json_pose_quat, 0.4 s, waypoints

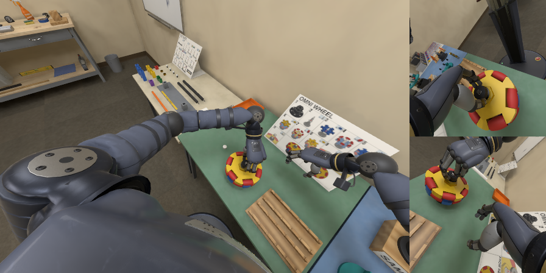R 500 -201 979, 0 0 -100, 45 89 0, 62, tips 15 8 124, 24 85 125, 6 85 125, -10 40 66, -21 39 60. L 428 -7 956, -1 -1 -100, 82 58 -1, 34, tips 15 -20 125, 24 -68 125, 6 -69 125, -10 -43 56, -22 -42 51. Base. Camera 115 34 1520, 51 28 -81, 47 -88 0
{"right": {"position": [0.500, -0.201, 0.979], "rotation": [0.001, 0.232, 0.973, 0.000], "gripper": 0.062, "thumb": [0.015, 0.008, 0.124], "index": [0.024, 0.085, 0.125], "middle": [0.006, 0.085, 0.125], "ring": [-0.010, 0.040, 0.066], "little": [-0.021, 0.039, 0.060]}, "left": {"position": [0.428, -0.007, 0.956], "rotation": [0.001, -0.461, -0.888, 0.006], "gripper": 0.034, "thumb": [0.015, -0.020, 0.125], "index": [0.024, -0.068, 0.125], "middle": [0.006, -0.069, 0.125], "ring": [-0.010, -0.043, 0.056], "little": [-0.022, -0.042, 0.051]}, "base": [0.000, 0.000, 0.000]}

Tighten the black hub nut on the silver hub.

{"right": {"position": [0.500, -0.200, 0.979], "middle": [0.006, 0.086, 0.125], "little": [-0.021, 0.040, 0.059]}, "left": {"position": [0.429, -0.007, 0.957], "rotation": [0.001, -0.039, -0.999, 0.003], "gripper": 0.045, "thumb": [0.015, -0.016, 0.125], "index": [0.024, -0.076, 0.125], "middle": [0.006, -0.077, 0.125], "ring": [-0.010, -0.042, 0.060], "little": [-0.022, -0.041, 0.054]}}
